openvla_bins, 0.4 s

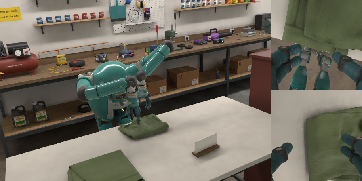R -7 172 1502, 8 94 33, -43 -26 86, 85, tips 0 -52 146, 12 50 147, -12 50 147. L 54 126 1728, 8 94 33, -78 26 -57, 52, tips 0 35 146, 12 -34 146, -12 -34 146. Base. Camera 781, -8 -94 -33

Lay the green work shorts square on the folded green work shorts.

128 128 128 128 128 128 172 128 128 128 128 128 128 128 128 128 147 118 104 123 75 110 125 128 131 128 128 125 128 128 125 128 128 128 128
